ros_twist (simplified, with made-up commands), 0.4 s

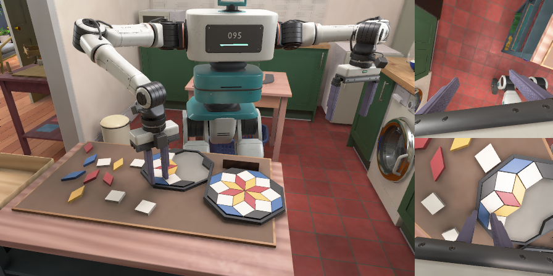R 476 -271 35, 0 0 -100, -50 87 0, 34. L 350 360 166, 0 0 -100, 20 -98 0, 128. Base. Camera 1180 -199 545, -88 9 -48, 10 100 1

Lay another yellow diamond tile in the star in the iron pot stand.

right_twist: {linear: {x: 0.001, y: -0.009, z: 0.029}, angular: {x: 0.00, y: 0.00, z: -0.02}}
right_gripper: {position: 0.038}
left_twist: {linear: {x: 0.000, y: 0.000, z: 0.000}, angular: {x: 0.00, y: 0.00, z: 0.00}}
left_gripper: {position: 0.128}
cmd_vel: {linear: {x: 0.000, y: 0.000}, angular: {z: 0.000}}
